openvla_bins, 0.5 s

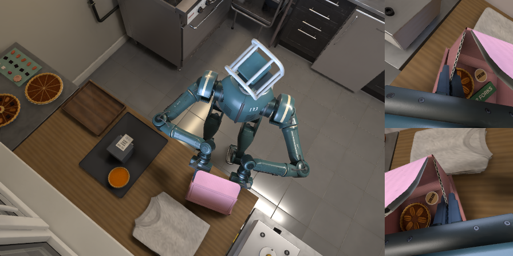R 14 270 1327, -30 85 44, -90 -40 17, 2. L 222 349 1306, -23 88 42, -96 -27 3, 2. Base. Camera 1492, 4 -38 -92

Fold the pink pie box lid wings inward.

129 121 152 83 95 118 0 137 125 151 74 126 148 1 128 128 128
